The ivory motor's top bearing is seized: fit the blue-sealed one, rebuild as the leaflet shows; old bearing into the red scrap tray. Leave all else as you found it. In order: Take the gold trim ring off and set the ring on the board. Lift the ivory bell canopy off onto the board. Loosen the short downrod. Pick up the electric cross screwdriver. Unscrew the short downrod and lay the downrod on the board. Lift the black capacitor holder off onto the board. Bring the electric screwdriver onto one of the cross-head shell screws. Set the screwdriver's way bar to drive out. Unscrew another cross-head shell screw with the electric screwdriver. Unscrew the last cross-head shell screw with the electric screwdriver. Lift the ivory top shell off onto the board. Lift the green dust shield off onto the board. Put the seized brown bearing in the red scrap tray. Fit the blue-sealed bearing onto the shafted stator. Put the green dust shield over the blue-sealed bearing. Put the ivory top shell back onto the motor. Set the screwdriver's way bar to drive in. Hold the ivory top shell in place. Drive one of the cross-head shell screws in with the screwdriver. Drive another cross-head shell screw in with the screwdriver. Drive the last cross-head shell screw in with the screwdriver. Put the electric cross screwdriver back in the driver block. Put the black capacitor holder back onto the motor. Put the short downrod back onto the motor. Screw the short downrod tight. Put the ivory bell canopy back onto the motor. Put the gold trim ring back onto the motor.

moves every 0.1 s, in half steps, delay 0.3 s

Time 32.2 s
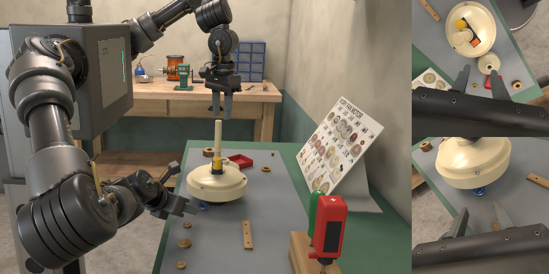C518 R488622464550557565580500440050e453565356 L511568507501600500442500581040e504471563

L494460461500536500500
L493468463498534501500
L492480466498532501500
L494504474500524500500
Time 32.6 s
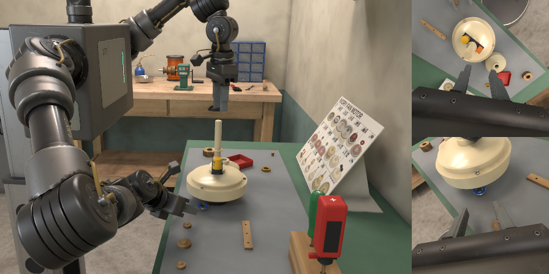C518 R488621464550557565580500440050e453565356 L509559497500600501468499595037e498464554

L496528484500516500500
L500540491500508500500
L501536497
L500522500
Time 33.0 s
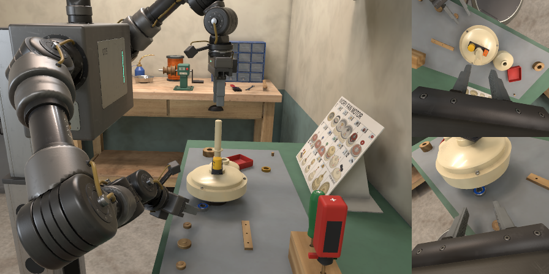C518 R488621464550557565580500440050e453565356 L508556491500600500487500599037e496463550

hold
L498502501
hold
hold
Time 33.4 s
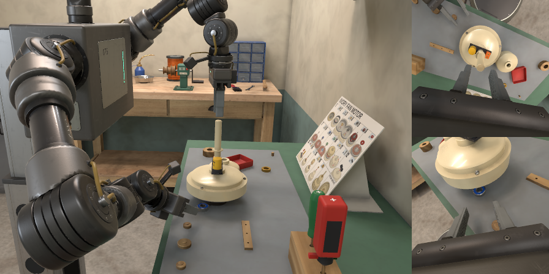C518 R488622464550557565580500440050e453565356 L508563490500600500490500600037e499467548

R504502504 L501506502
R510506511 L501516502
R519512524 L503534501
R530516537 L505552502
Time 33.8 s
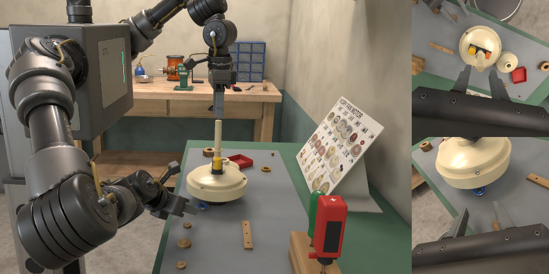C518 R488622464550557565580500440050e453565356 L508563490500600500490500600037e499467548

R532518542 L504560503
R531516538e544514538 L501558502
R526514534 L500544500
R522512529 L497530499
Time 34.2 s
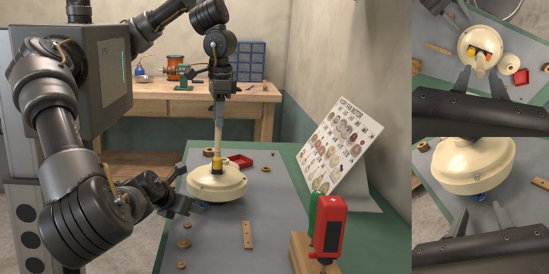C518 R492624470550557565580500440050e458568360 L508571490500600500490500599037e502471547

R517510525 L500514500
R513506518 L498506501
R507502510
hold
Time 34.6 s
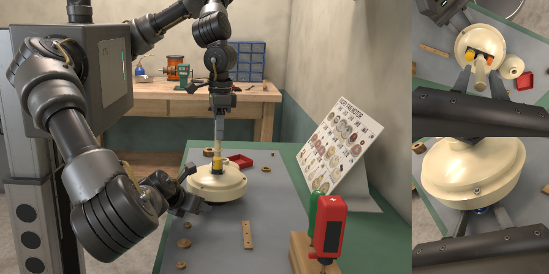C518 R497627476550557565580500440050e465570367 L508580490500600500490500599037e505477545

L500498500
R500500500500500500474 L500498500500500500472
hold
hold
hold
